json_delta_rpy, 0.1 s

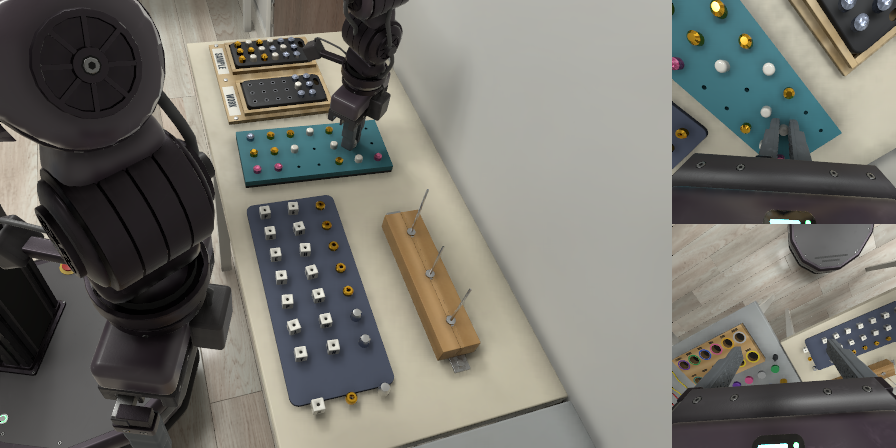R 405 -326 257, 0 0 -100, 0 100 0, 110. L 544 189 28, 0 0 -100, 44 90 0, 11. Base. Camera 496 -490 693, 4 60 -80, 99 8 12

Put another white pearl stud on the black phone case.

{"left": {"position": {"x": -2.6, "y": 1.5, "z": 9.1}, "grip": 0.00}}
